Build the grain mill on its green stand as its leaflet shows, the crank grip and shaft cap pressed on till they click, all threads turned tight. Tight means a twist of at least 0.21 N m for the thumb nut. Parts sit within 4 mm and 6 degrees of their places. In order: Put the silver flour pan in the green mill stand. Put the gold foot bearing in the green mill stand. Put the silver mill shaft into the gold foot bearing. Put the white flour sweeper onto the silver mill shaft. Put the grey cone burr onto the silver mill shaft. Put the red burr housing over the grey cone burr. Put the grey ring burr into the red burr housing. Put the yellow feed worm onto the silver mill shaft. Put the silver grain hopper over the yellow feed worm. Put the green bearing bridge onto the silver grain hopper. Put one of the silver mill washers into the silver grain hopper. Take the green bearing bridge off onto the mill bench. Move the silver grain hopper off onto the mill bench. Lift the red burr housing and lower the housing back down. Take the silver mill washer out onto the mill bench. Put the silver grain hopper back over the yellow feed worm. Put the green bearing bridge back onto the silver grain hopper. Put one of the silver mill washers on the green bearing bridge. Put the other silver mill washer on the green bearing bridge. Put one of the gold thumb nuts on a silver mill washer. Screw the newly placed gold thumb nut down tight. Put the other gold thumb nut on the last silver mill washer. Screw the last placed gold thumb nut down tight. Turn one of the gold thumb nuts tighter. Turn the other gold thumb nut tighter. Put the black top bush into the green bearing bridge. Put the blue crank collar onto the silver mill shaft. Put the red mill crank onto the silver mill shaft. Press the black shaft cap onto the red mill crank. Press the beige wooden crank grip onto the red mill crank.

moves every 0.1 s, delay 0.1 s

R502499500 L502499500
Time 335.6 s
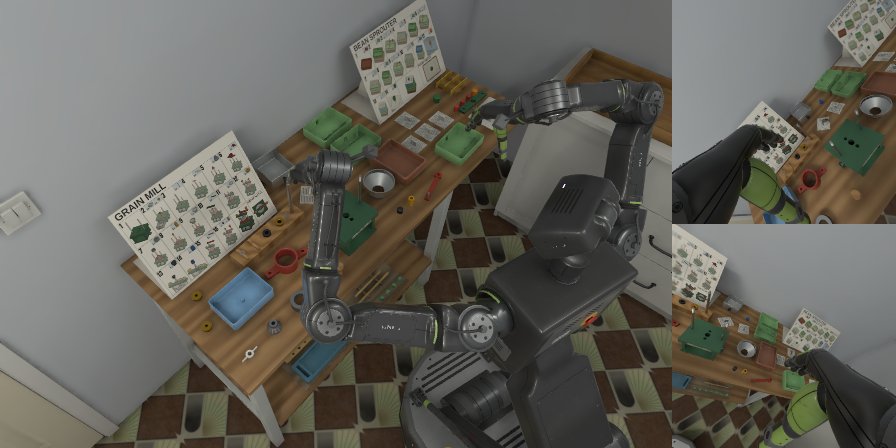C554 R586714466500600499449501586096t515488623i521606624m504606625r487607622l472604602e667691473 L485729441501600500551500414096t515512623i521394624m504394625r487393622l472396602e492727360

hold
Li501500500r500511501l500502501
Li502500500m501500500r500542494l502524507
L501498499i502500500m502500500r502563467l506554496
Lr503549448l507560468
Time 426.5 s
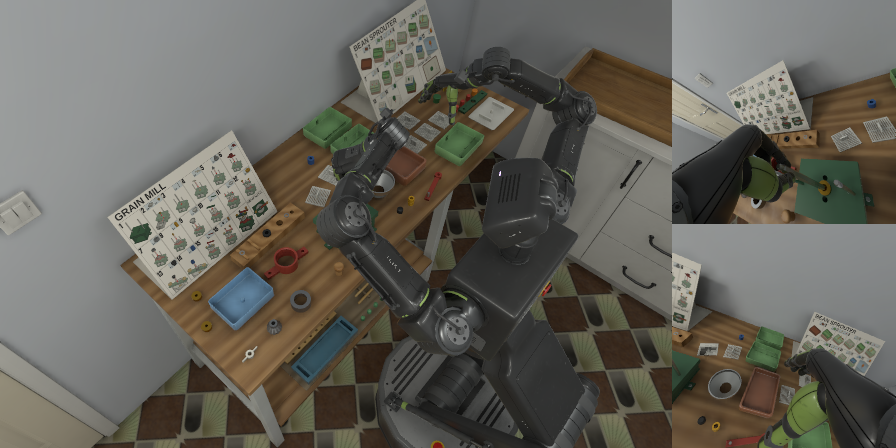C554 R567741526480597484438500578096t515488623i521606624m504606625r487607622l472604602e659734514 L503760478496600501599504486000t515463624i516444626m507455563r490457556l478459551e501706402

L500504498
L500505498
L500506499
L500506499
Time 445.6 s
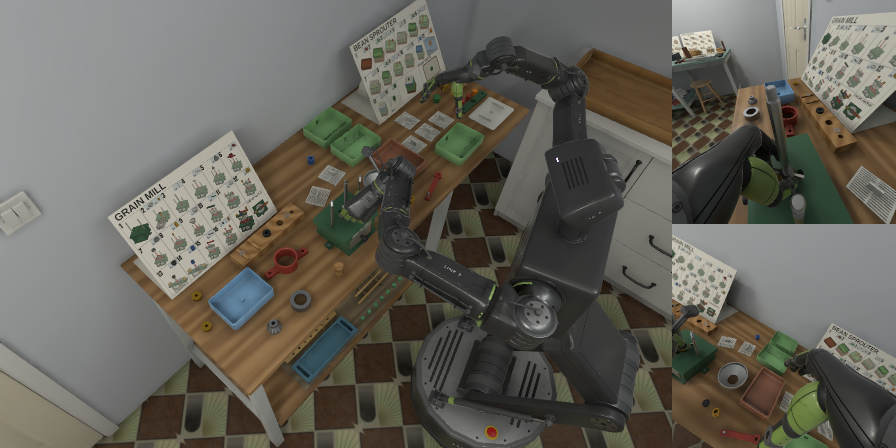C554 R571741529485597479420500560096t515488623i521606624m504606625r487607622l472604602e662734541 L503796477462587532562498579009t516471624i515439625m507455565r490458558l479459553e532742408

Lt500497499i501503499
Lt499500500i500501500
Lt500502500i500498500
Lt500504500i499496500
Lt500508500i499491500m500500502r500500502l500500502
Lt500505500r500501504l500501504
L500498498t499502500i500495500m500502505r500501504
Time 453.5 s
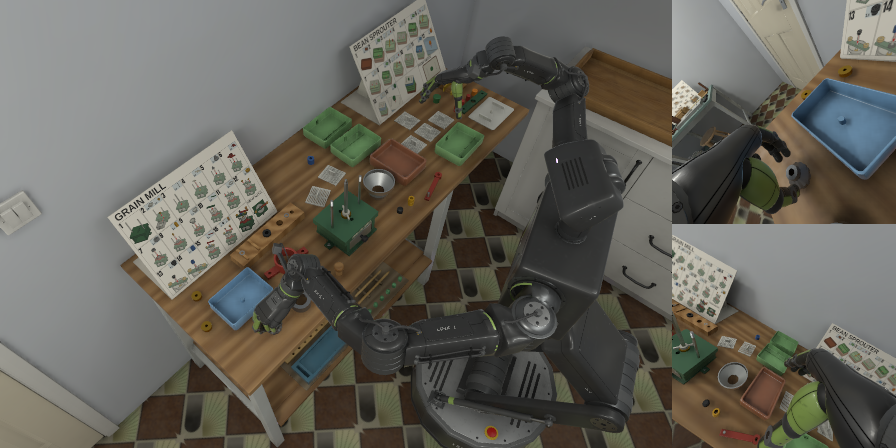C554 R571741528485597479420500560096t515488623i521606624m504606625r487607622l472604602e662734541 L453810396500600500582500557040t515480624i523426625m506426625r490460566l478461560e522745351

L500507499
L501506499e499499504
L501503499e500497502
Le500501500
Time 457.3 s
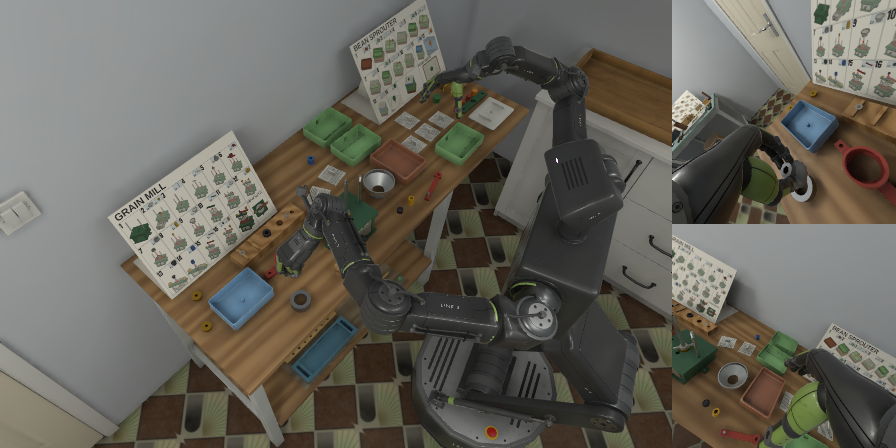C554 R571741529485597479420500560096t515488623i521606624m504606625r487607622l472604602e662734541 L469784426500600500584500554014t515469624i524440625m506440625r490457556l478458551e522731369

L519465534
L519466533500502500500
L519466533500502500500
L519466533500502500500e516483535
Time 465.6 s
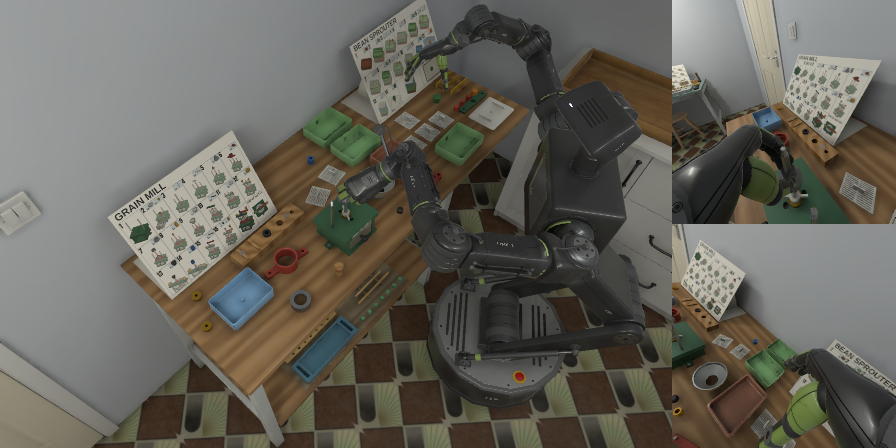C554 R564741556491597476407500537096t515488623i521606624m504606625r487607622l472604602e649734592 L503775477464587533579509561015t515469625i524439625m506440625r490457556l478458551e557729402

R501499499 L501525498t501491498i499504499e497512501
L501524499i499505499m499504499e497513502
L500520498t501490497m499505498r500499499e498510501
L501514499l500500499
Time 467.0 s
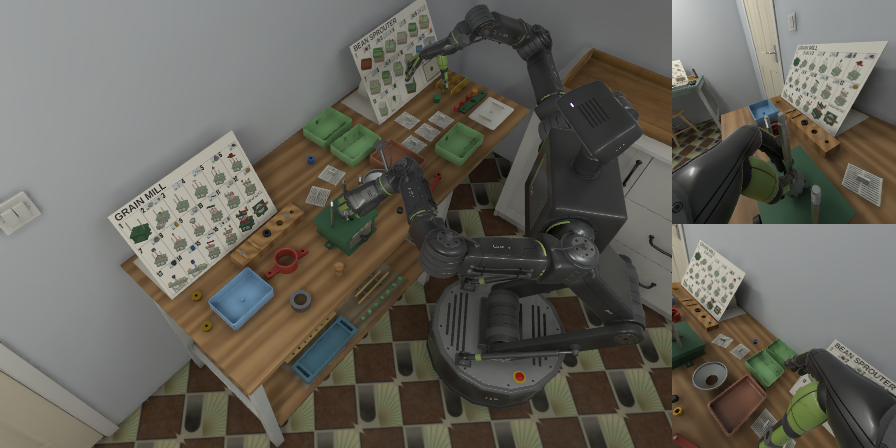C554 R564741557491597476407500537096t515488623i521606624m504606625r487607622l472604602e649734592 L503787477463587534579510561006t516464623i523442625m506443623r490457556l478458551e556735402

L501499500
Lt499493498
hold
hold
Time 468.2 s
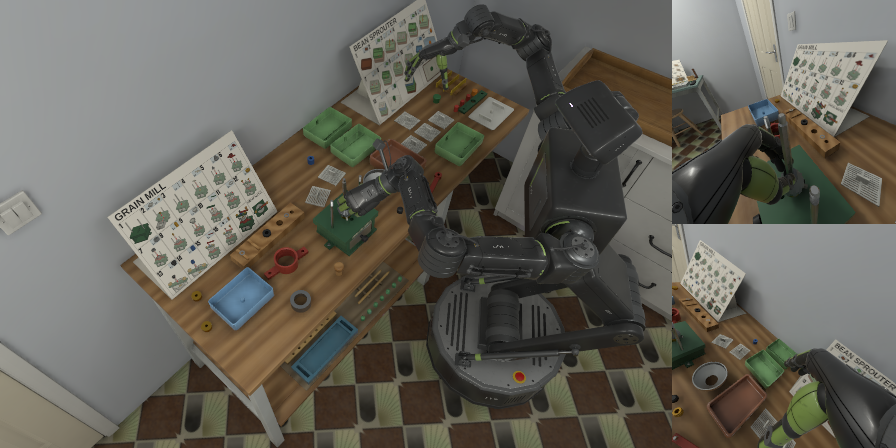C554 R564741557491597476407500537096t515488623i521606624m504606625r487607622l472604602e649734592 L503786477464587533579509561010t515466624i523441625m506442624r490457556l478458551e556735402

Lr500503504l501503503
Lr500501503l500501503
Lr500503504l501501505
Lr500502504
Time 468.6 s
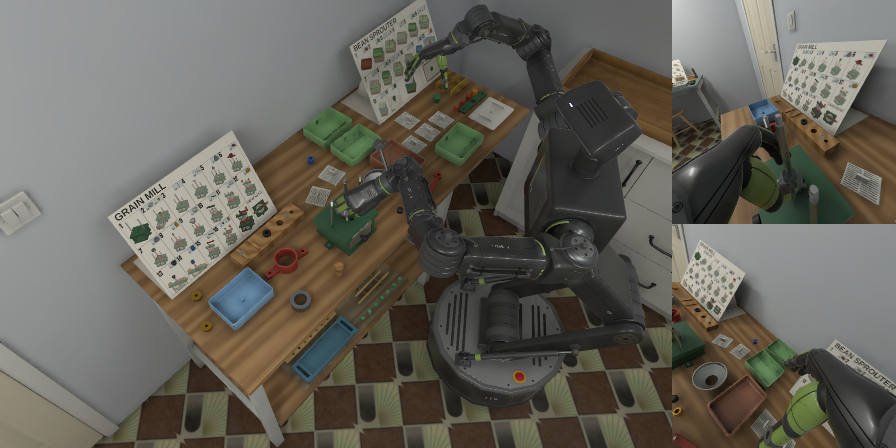C554 R564741557491597476407500537096t515488623i521606624m504606625r487607622l472604602e649734592 L503787477464587534579509561031t515476624i523430625m506430625r490459560l478460554e556735402

Lt500501501l501501504
Lr500500502l500500502
Lr500500502l500500502
Lm500499501
Lr500499501
Lr500499501
L502499497
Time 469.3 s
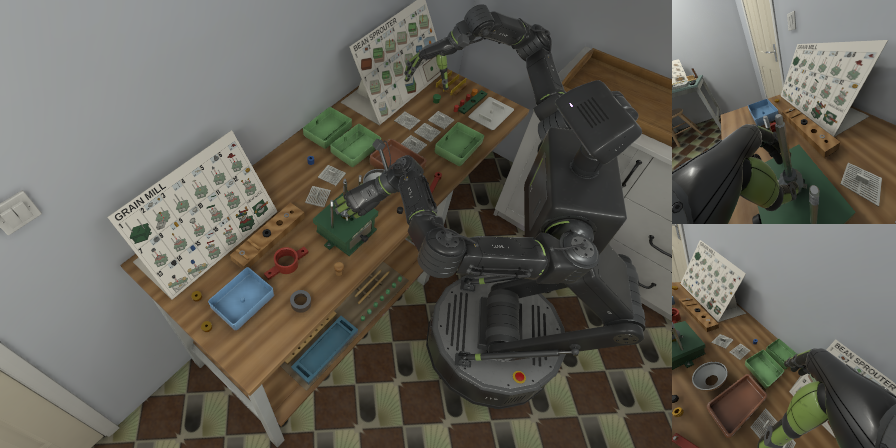C554 R564741557491597476407500537096t515488623i521606624m504606625r487607622l472604602e649734592 L503786477464587534579509561033t515477625i523429625m506429625r490461565l479461560e556735402

L504498496
L507495493
L510493490
L514491487
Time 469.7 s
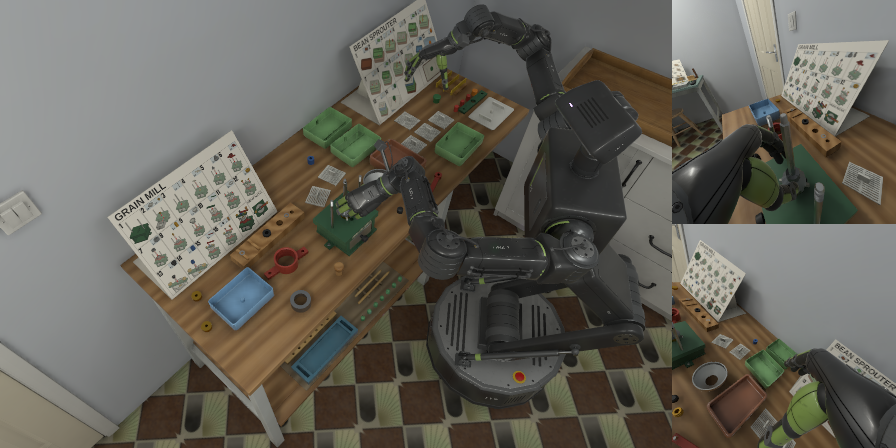C554 R564741557491597476407500537096t515488623i521606624m504606625r487607622l472604602e649734592 L505786476464587534579509561033t515477625i523429625m506429626r490460566l479461560e556735400

L517490484
L517489484e504492486
L514490486e504492489
L510494490e503495492
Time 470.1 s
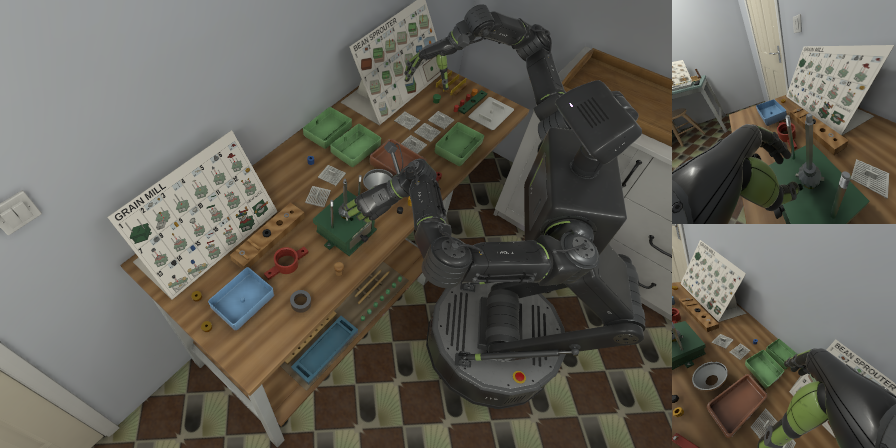C554 R564741557491597476407500537096t515488623i521606624m504606625r487607622l472604602e649734592 L511782470464587534579509561033t515477625i523429625m506429626r490460566l479461560e557732394

hold
L501499498
hold
hold
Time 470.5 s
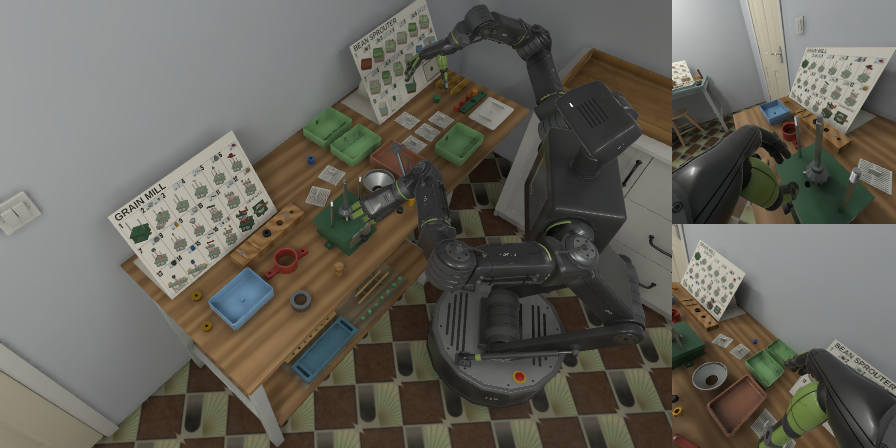C554 R564741557491597476407500537096t515488623i521606624m504606625r487607622l472604602e649734592 L514780467464587534579509561033t515477625i523429625m506429626r490460566l479461560e558731391

hold
Li500499501
Lt500505501i500494502m500505497
Lt500516501i497482502m499518485
Lt500527500i494473500m499527465
Lt500528498i493474497m500519462
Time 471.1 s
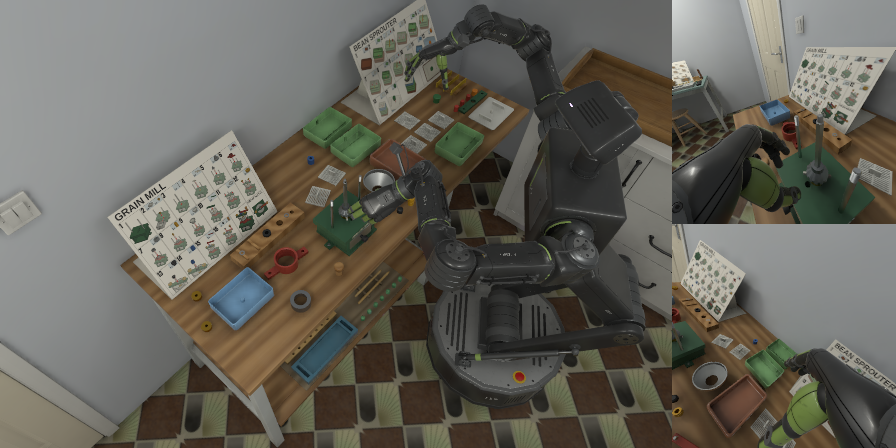C554 R564741557491597476407500537096t515488623i521606624m504606625r487607622l472604602e649734592 L514780467464587534579509561043t514488626i522416628m505443615r490460566l479461560e558731391

Lt501519497i495484496m501508468
hold
Lm501500492
hold
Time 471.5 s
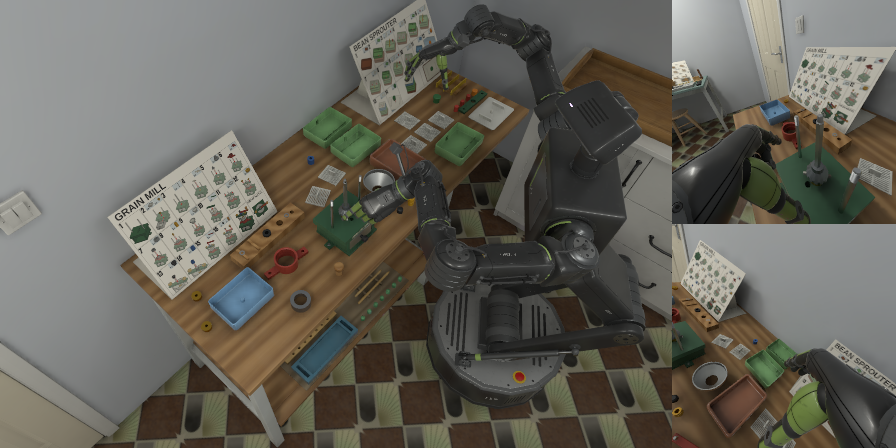C554 R564741557491597476407500537096t515488623i521606624m504606625r487607622l472604602e649734592 L514780467464587534579509561070t515511623i516395624m506456577r490460566l479461560e558731391

L499496498t500496501i500505501m500500499
L493487496
L486476493501499500500t500494501i500506501
L479467490502499500500t500494502i500507502
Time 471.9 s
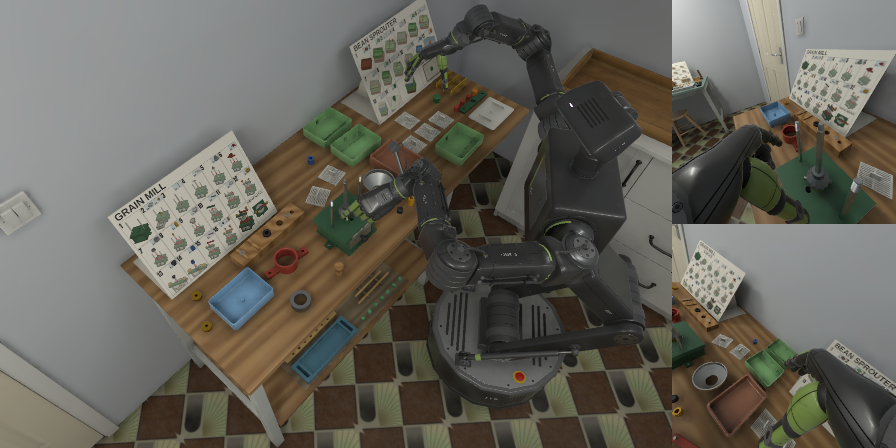C554 R564741557491597476407500537096t515488623i521606624m504606625r487607622l472604602e649734592 L511777467464587534579509561065t515508624i516399625m506456574r490460566l479461560e559730391

L475461488502499500500t500488502i500513502m500500497r500499498l500500498e506486493
L472457487502499500500t499500500i499500500m500501500r500500501l501500500e506485495
L472456488502499500500m500500501r500500501e505487498
L472456487503499500500l500500501e505487500
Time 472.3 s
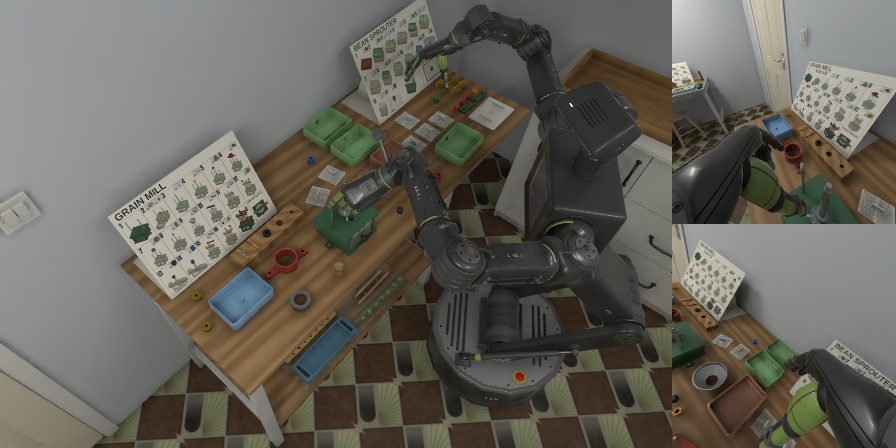C554 R564741557491597476407500537096t515488623i521606624m504606625r487607622l472604602e649734592 L501763463464586535578507562052t515499626i515409627m506457573r490460565l479461559e561725388

L473461488t500502499
L474473488502499500500
L476491489502499500500
L477514489502499500500
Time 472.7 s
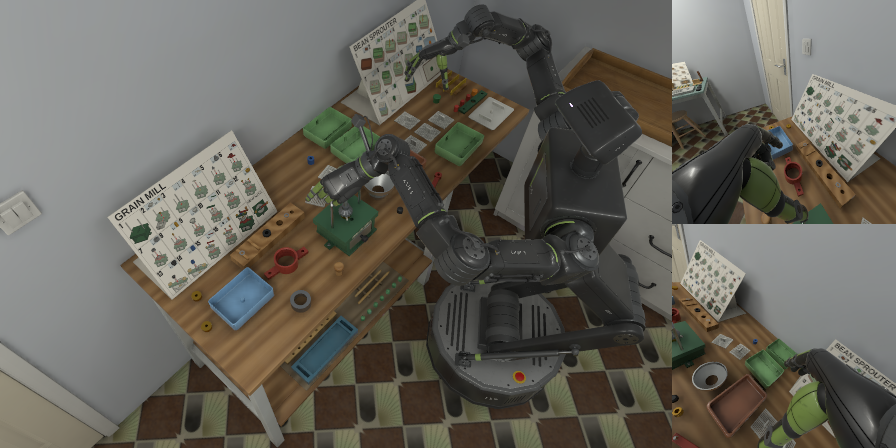C554 R564741557491597476407500537096t515488623i521606624m504606625r487607622l472604602e649734592 L488747457464585538577504564060t515505624i515402626m506456574r490460566l479461560e562721389

L478532489502499501500
L478542490502499501500e494520497
L479545490502499500500
L480546491
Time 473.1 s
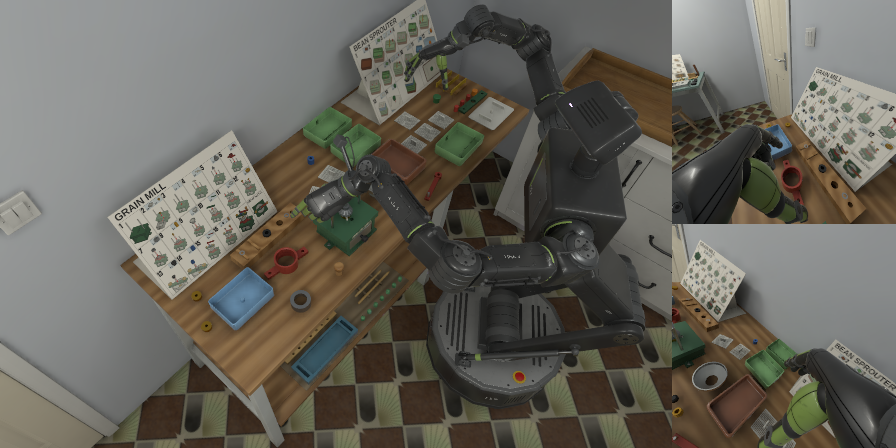C554 R564741557491597476407500537096t515488623i521606624m504606625r487607622l472604602e649734592 L477761453464584539576503564060t515505624i515402626m506456575r490460566l478461560e560727388

L480546491502499500500
L480547491
L480547490502499501500e494525506
L480546491e495523509
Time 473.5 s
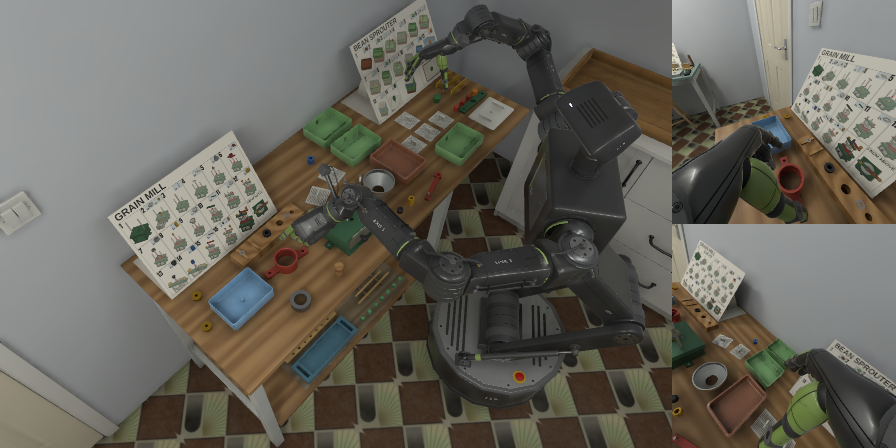C554 R564741557491597476407500537096t515488623i521606624m504606625r487607622l472604602e649734592 L470779450464584540576501565060t515505624i515402626m506456575r490460566l478461560e557739389

L481542491501499500500e496523511
L484535492501499500500e497520511
L488526494
L495515496
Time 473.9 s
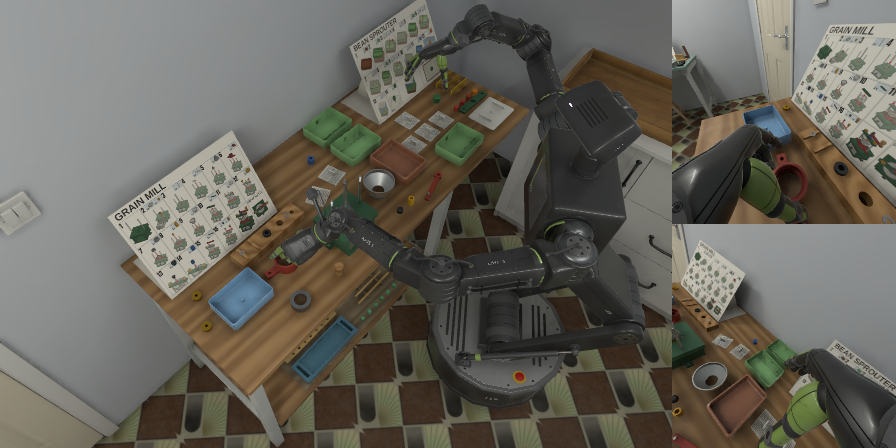C554 R564741557491597476407500537096t515488623i521606624m504606625r487607622l472604602e649734592 L460800447463583542575500566060t515505624i515402626m506456575r490460566l478461560e555748393

L500503499501500501500
hold
hold
L500506499
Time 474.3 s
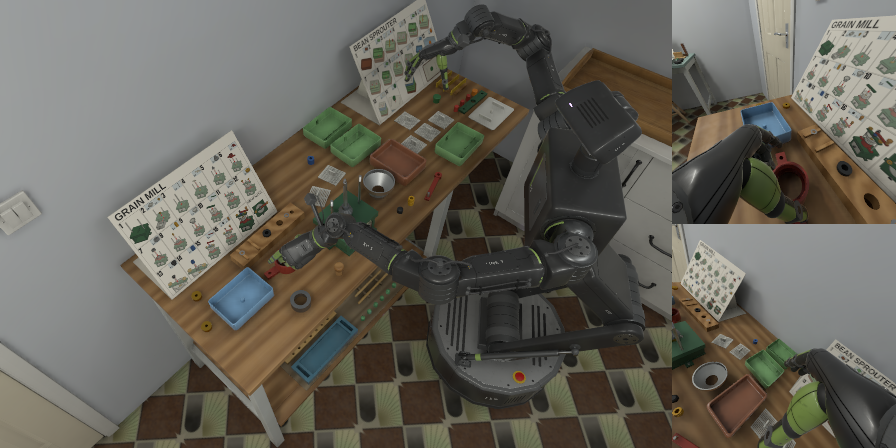C554 R564741557491597476407500537096t515488623i521606624m504606625r487607622l472604602e649734592 L460802446463583542575500566060t515505624i515402626m506456575r490460566l478461560e555751394

L500513500
L500515500
L500514499
L501513499
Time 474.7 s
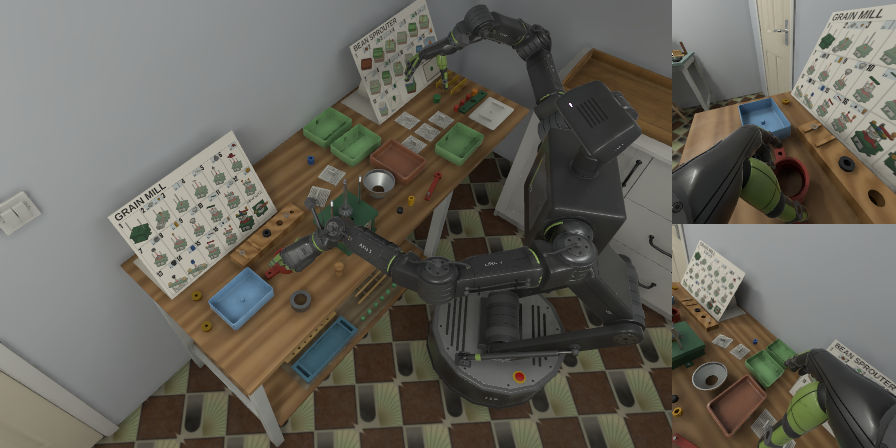C554 R564741557491597476407500537096t515488623i521606624m504606625r487607622l472604602e649734592 L459807447463583542575500566060t515505624i515402626m506456575r490460566l478461560e555753395

L501510499
L501508499
L501506499
L501503499
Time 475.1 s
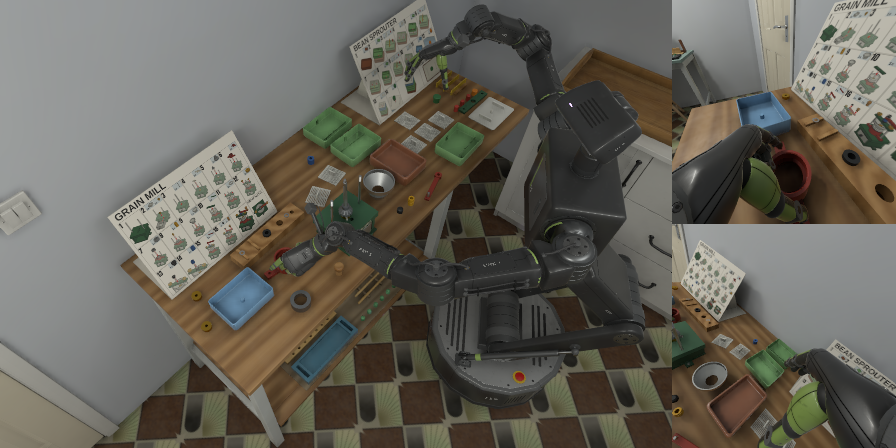C554 R564741557491597476407500537096t515488623i521606624m504606625r487607622l472604602e649734592 L459813446463583542575500566060t515505624i515402626m506456575r490460566l478461560e555756396

hold
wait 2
Lt500495500i500504500
L501498500
Lt500495500i500504500
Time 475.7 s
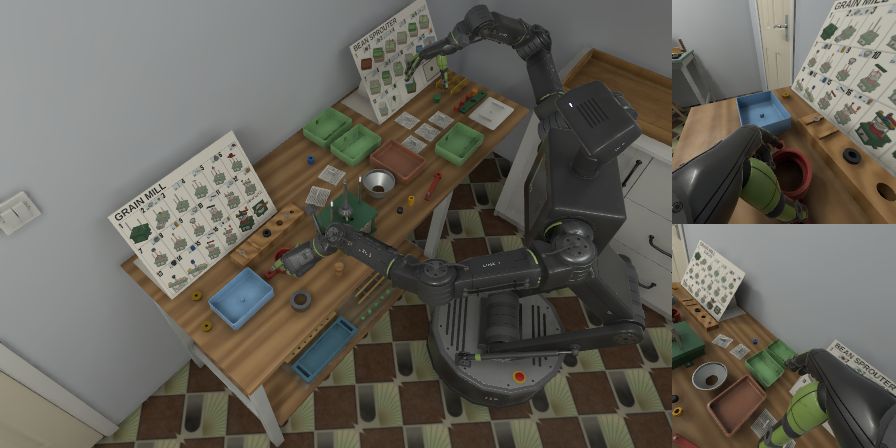C554 R564741557491597476407500537096t515488623i521606624m504606625r487607622l472604602e649734592 L460813446463583542575500566056t515502624i515405626m506456575r490460566l478461560e555757396

Lt500495500i500504500
Lt500495500
Lt500495500i500504500
Lt500495500i500503500
Lt500495500i500504500
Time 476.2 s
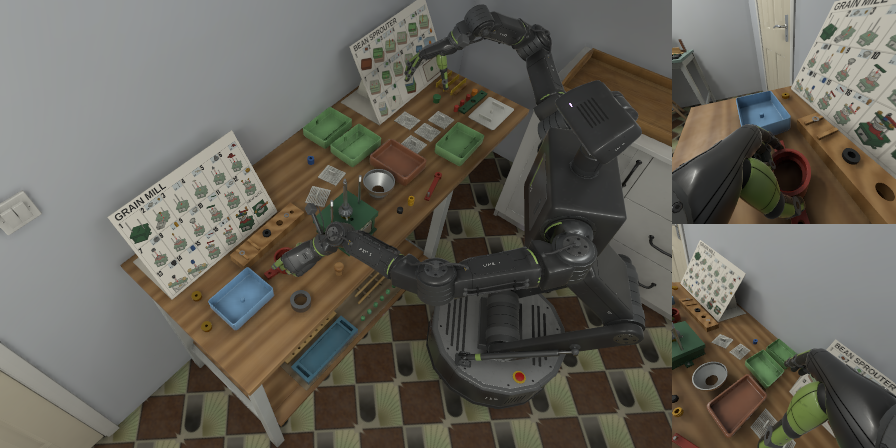C554 R564741557491597476407500537096t515488623i521606624m504606625r487607622l472604602e649734592 L460813447463583542575500566047t515495624i515410626m506456575r490460566l478461560e555757396

Lt500501500
Lt500496500
Lt500488500i501511500m500500497r500500497l500500498
Lt501479499i502518499l501500497
Lt501479498i502520499m500500497r500500497
Lt501478498i501521499m500500497r500500497l501499497
Lt501479498i501521498m500500497r500500497
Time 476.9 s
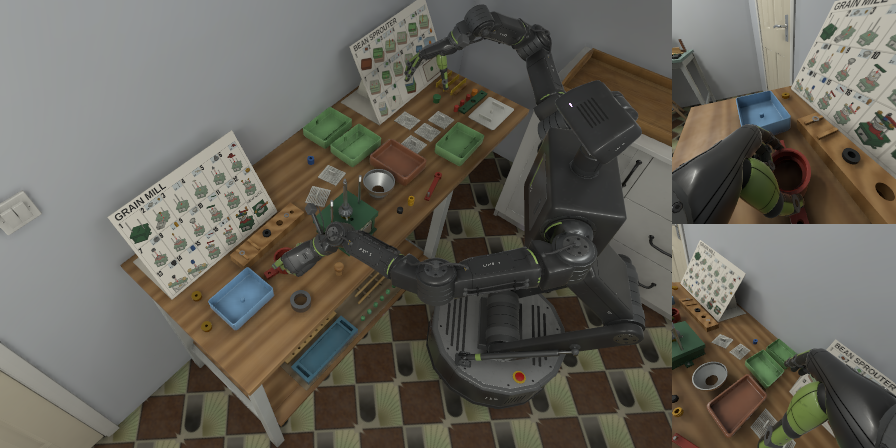C554 R564741557491597476407500537096t515488623i521606624m504606625r487607622l472604602e649734592 L460813447463583542575500566042t515492624i515413626m506456571r490460563l479461557e555757396

Lm500500497r500500497l500500498
Lm500500497r500500497l500500498
hold
Lm500500497r500499497l500499498
L501495499
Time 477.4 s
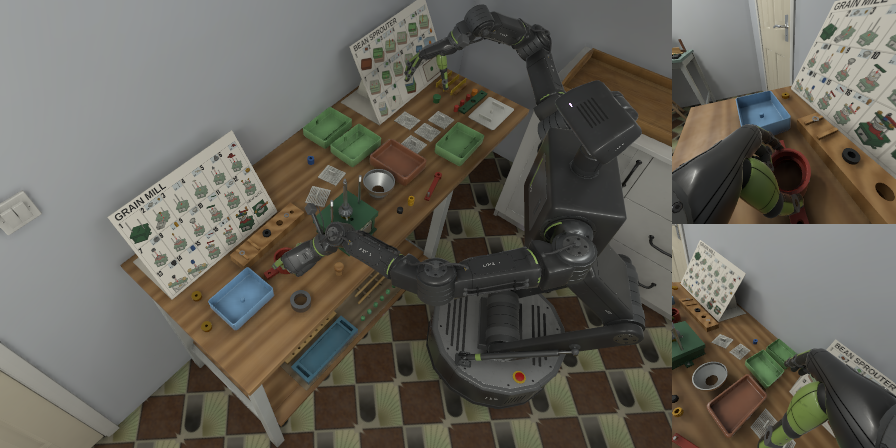C554 R564741557491597476407500537096t515488623i521606624m504606625r487607622l472604602e649734592 L459813447463583542575500566042t515492625i515413625m506456567r490460559l479460554e555757396

L502489499m500500497l500499498
L503479500m500499498r499499499e500486497
L505468501
L507457502
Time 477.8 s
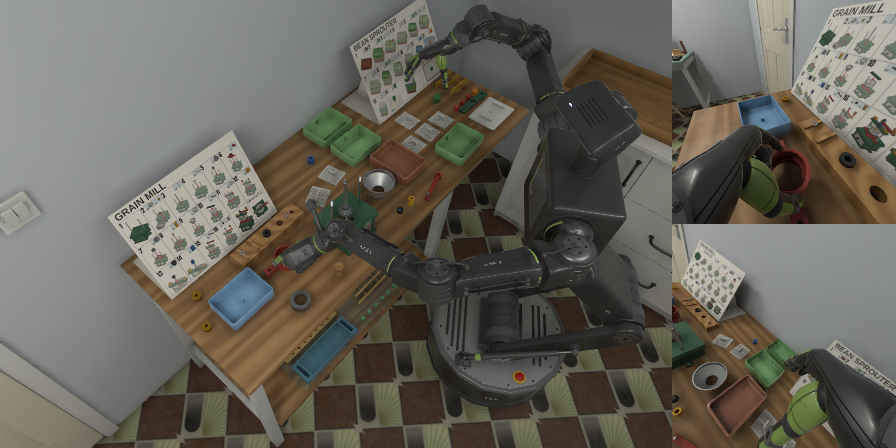C554 R564741557491597476407500537096t515488623i521606624m504606625r487607622l472604602e649734592 L460809447463583542575500566042t515492625i515413625m506456563r490459557l478459551e555754395

L509451504500499499500t502479498r500498499l500499500
L510447505
L510446505e503472499
L509446504500499500500
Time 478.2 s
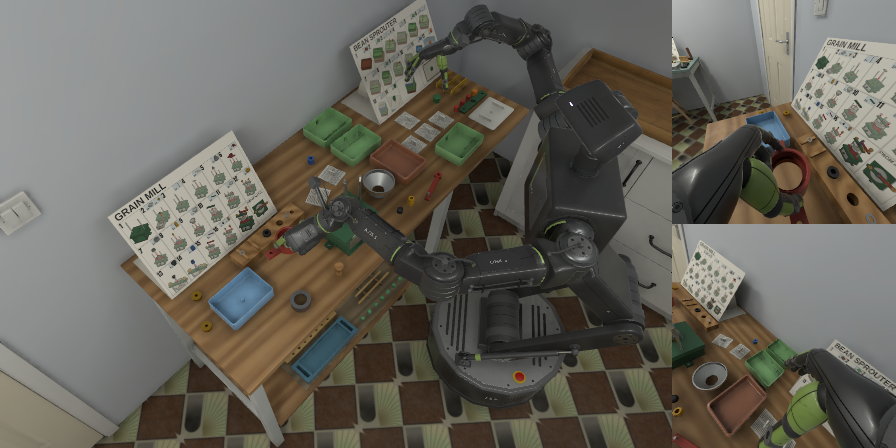C554 R564741557491597476407500537096t515488623i521606624m504606625r487607622l472604602e650734592 L463786449463583542574500567043t515492625i515413625m506455563r490457556l478458551e556745392

L509447504
L510447504
L510447504e504475507
L510447505500499500500e505474510
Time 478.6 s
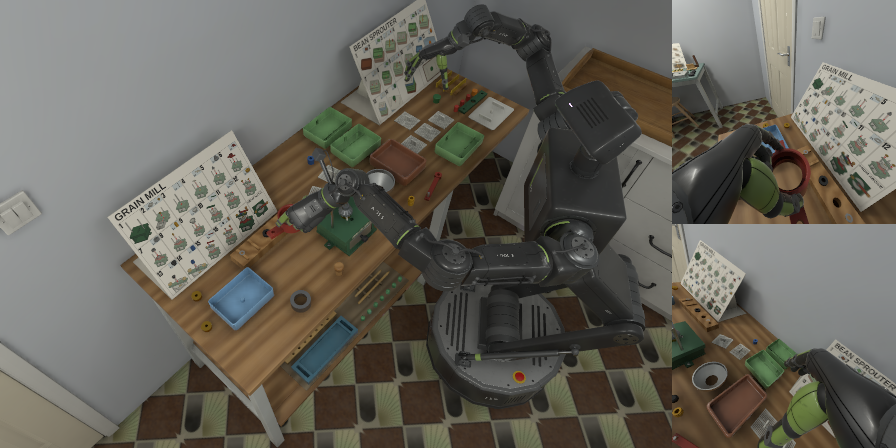C554 R564741557491597476407500537096t515488623i521606624m504606625r487607622l472604602e649734592 L467766451462583541574500568043t515492625i515413625m506455563r490457556l478458551e557734393

L511449506e505476512
L517456509500499500500e506479510
L524467514500498500500e506482508
L532480520500497501500e505485506
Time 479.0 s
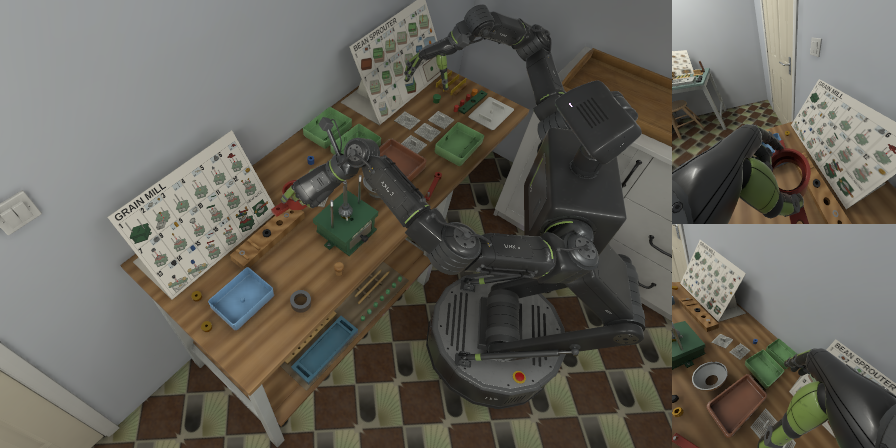C554 R564742557491597476407500537096t515488623i521606624m504606625r487607622l472604602e649734592 L471745454462583541573500569043t515492625i515413625m506455563r490457556l478458551e560723397

L539491525500496501500
L543500527500495500500
L543505527501496499500
L539513525501496499500
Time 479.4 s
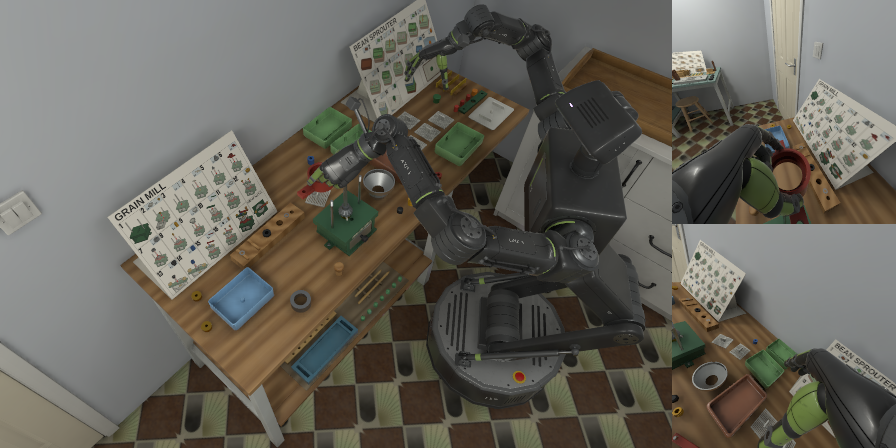C554 R564741557491597476407500537096t515488623i521606624m504606625r487607622l472604602e649734592 L489741467458583538568500573043t515492625i515413625m506455563r490457556l478458551e562717399

L534520521500496500500e499500513
L527526516e498503511
L517528510500499500500e496508507
L509527504e495511504
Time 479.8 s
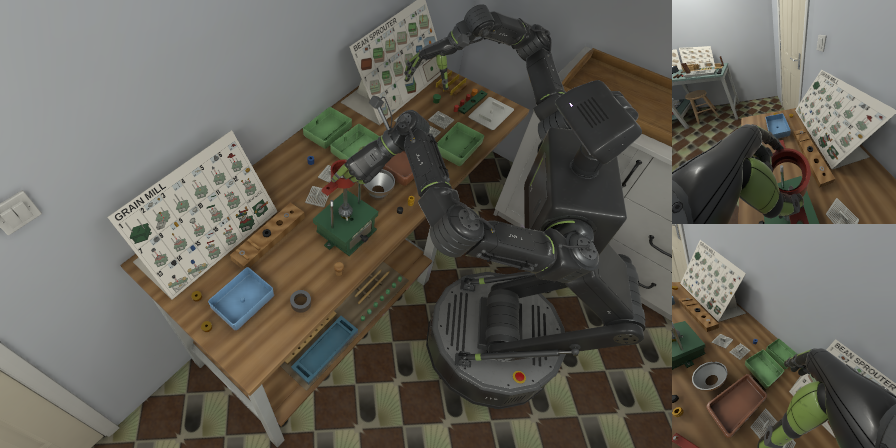C554 R564742557491597476407500537096t515488623i521606624m504606625r487607622l472604602e649734592 L503750476457582537565500576043t515492625i515413625m506455563r490457556l478458551e561717404

L503522501e496510502
L501515499500500499500
L501505498
hold
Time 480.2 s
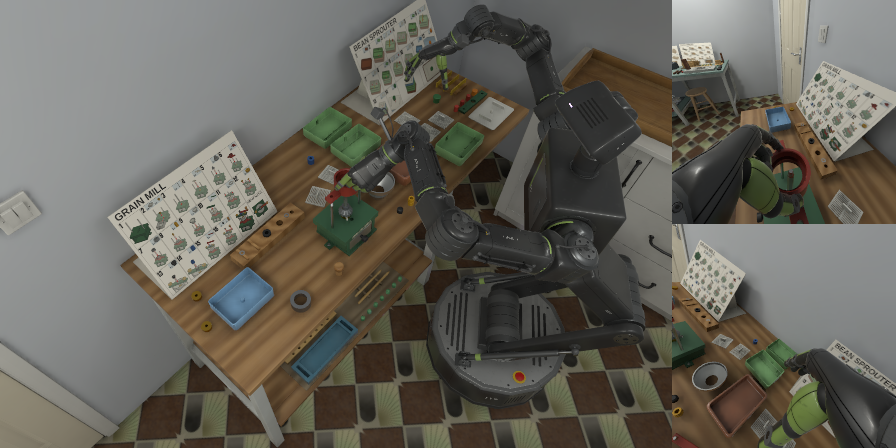C554 R564742557491597476407500537096t515488623i521606624m504606625r487607622l472604602e649734592 L504759477457583536564500577043t515492625i515413625m506455563r490457556l478458551e560722405

hold
L501498499
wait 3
L500498499
hold
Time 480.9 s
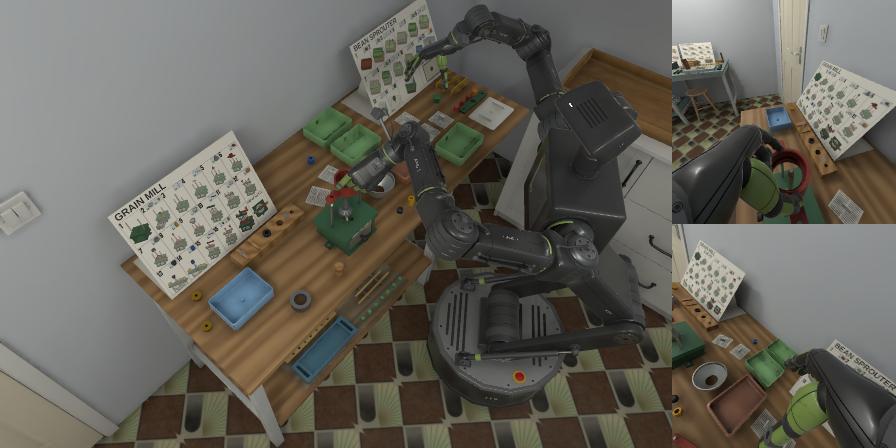C554 R564741557491597476407500537096t515488623i521606624m504606625r487607622l472604602e649734592 L504759477457583536564500577043t515492625i515413625m506455563r490457556l478458551e559722405

hold
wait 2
L501499499500499500500
L501499500
L501500500500499500500
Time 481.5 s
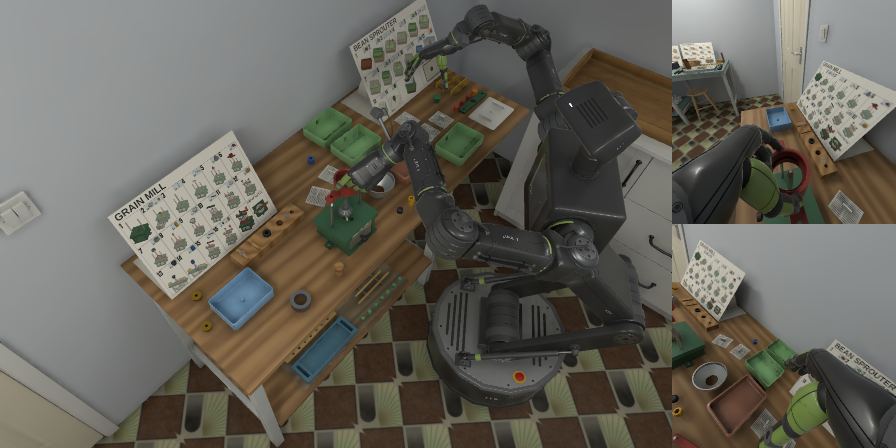C554 R564741557491597476407500537096t515488623i521606624m504606625r487607622l472604602e649734592 L504759477457583536564500577043t515492625i515413625m506455563r490457556l478458551e559722405

L501502500
L501502499
L501501498
hold
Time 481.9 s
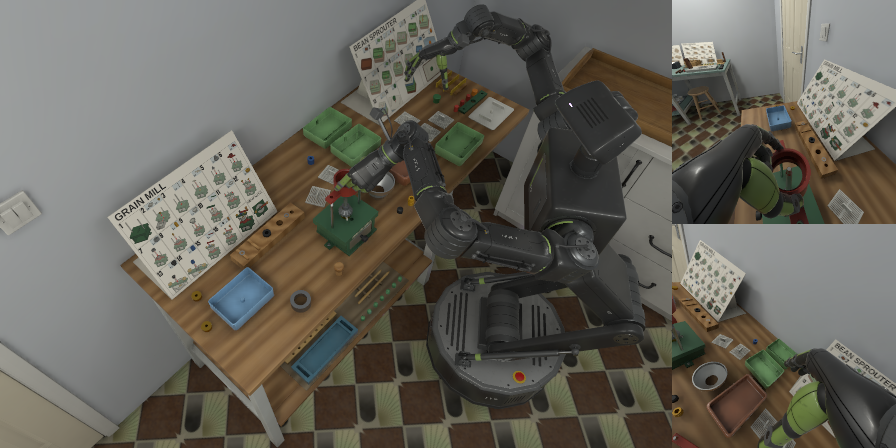C554 R564741557491597476407500537096t515488623i521606624m504606625r487607622l472604602e649734592 L504760477457583536563500577043t515492625i515413625m506455563r490457556l478458551e559722406

hold
hold
L501499499
L501501499
L501503499
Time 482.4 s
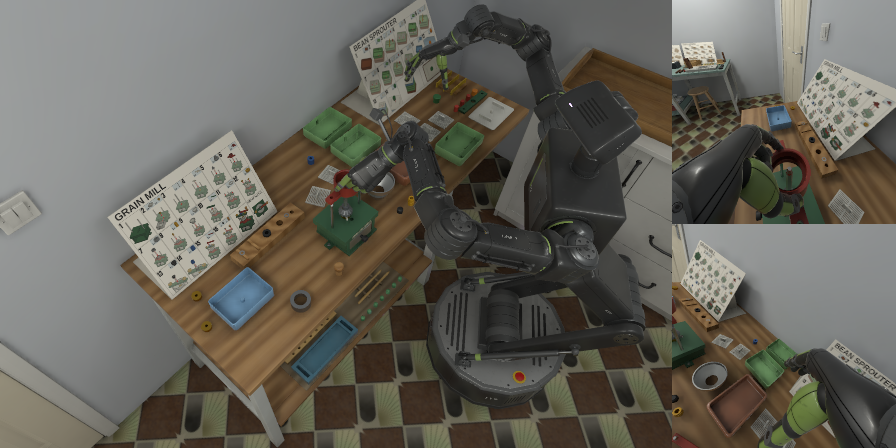C554 R564741557491597476407500537096t515488623i521606624m504606625r487607622l472604602e649734592 L504761477457583536563500577043t515492625i515413625m506455563r490457556l478458551e559723406

L501504498
L501505498
L501507499
L501508499
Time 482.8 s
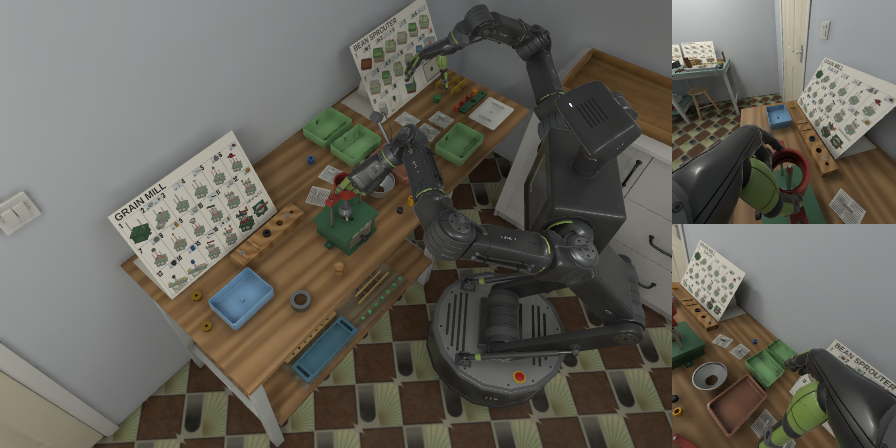C554 R564741557491597476407500537096t515488623i521606624m504606625r487607622l472604602e649734592 L504763477457583536563500577043t515492625i515413625m506455563r490457556l478458551e559724406

L501506499t503479498
L501502499500499500500
L502500500
L501499500500500500500
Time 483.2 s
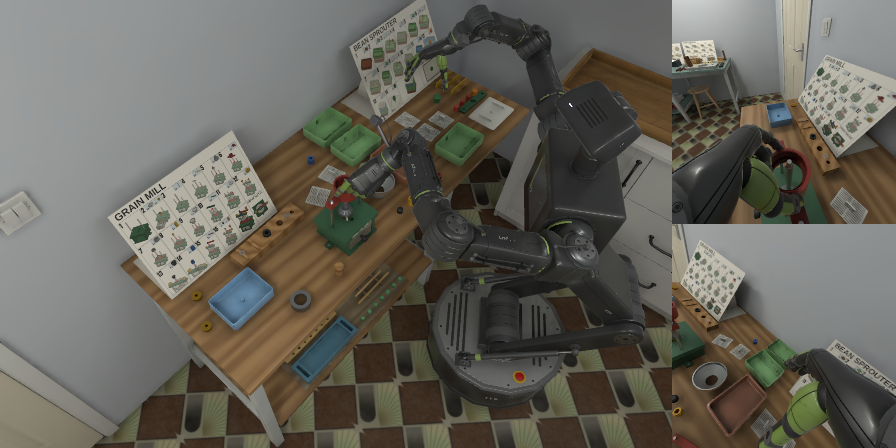C554 R564741557491597476407500537096t515488623i521606624m504606625r487607622l472604602e649734592 L504766477457583535563500578043t516492625i515413625m506455563r490457556l478458551e558725406

L500499498500501500500
hold
L500499497501499500500
L501499498501500500500
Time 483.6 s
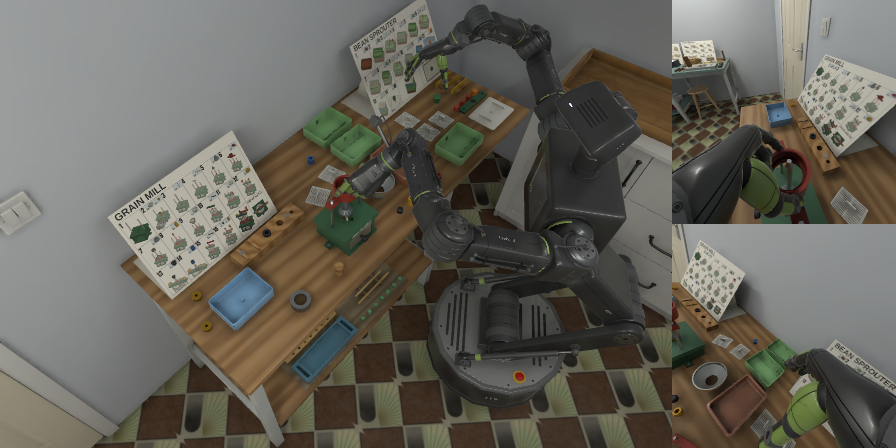C554 R564741557491597476407500537096t515488623i521606624m504606625r487607622l472604602e649734592 L503766477457583535563500578043t516492625i515413625m506455563r490457556l478458551e558726406

L502499498500501500500
L502500499500500500500
L502500500500499500500
hold
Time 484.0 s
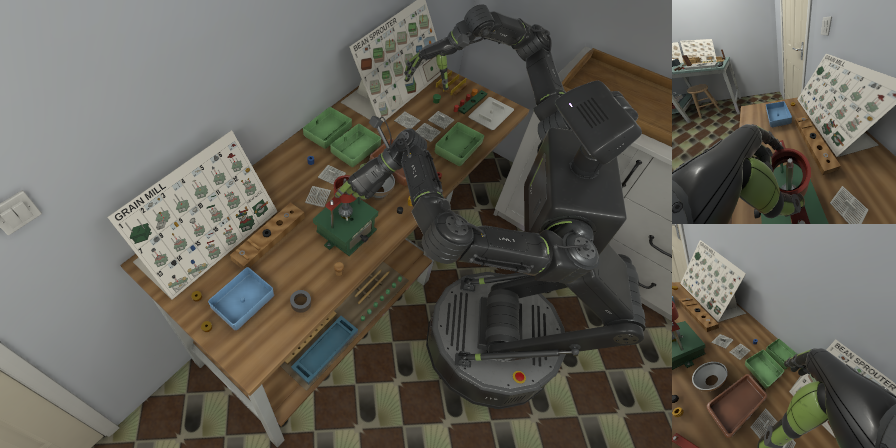C554 R564741557491597476407500537096t515488623i521606624m504606625r487607622l472604602e649734592 L504767477457583536563499578043t516492625i515413625m506455563r490457556l478458551e558726405

L500499499
L500499498
hold
hold
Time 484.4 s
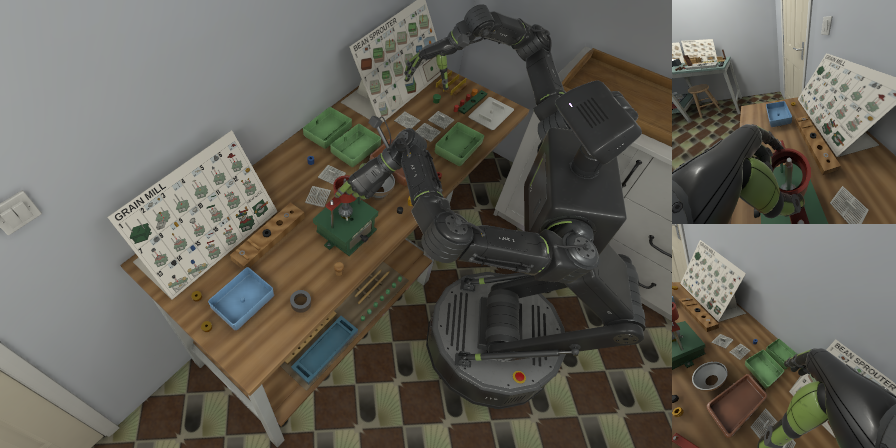C554 R564741557491597476407500537096t515488623i521606624m504606625r487607622l472604602e649734592 L504767477457583535563499578043t516492625i515413625m506455563r490457556l478458551e558726406

L501509499
L501521499e497509501
L501528499e497510501
L500530499
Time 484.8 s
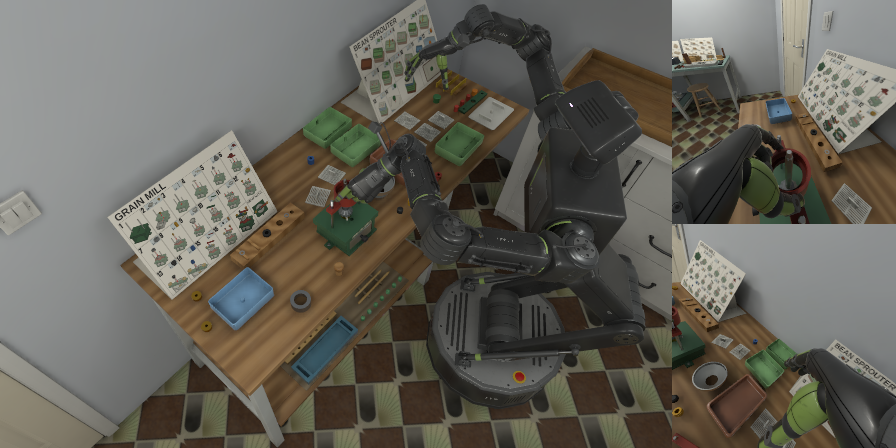C554 R564741557491597476407500537096t515488623i521606624m504606625r487607622l472604602e649734592 L504772477457583535563499578043t516492625i515413625m506455563r490457556l478458551e557728406

L501532499
L501530499t501479498
L501525499
L501519499
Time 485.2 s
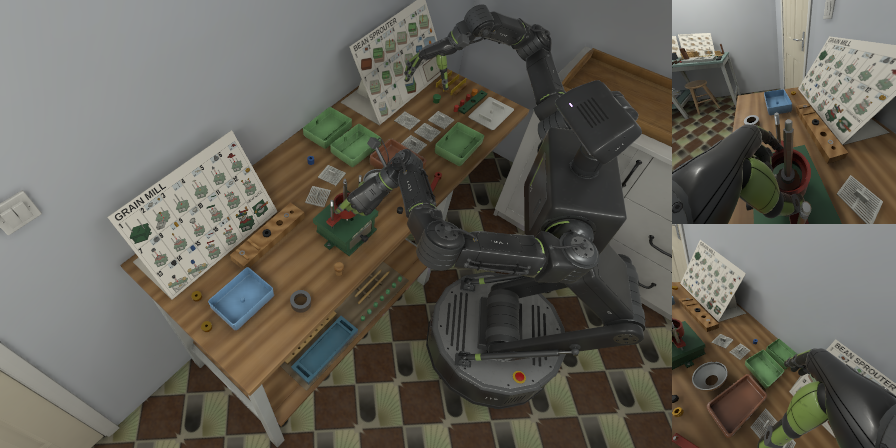C554 R564742557491597476407500537096t515488623i521606624m504606625r487607622l472604602e649734592 L504787477457583535563499578043t515492625i515413625m506455563r490457556l478458551e556735407

L501512499
L501506498e500500501
L501502498
hold
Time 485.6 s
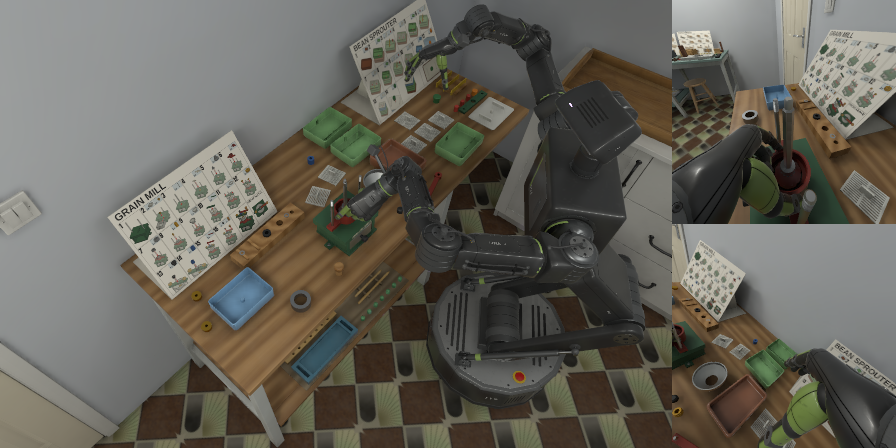C554 R564741557491597476407500537096t515488623i521606624m504606625r487607622l472604602e649734592 L504793477457583535563499578043t515492625i515413625m506455563r490457556l478458551e555738407

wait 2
L500499499t501489500i501511500
Lt499500500i500501500
Lt500502500i500498500
L501499499t501504500i500496500
Lt501505500i500495500m500501503r500501502l500501501
Lt500505500m500500506r500504504l501502505
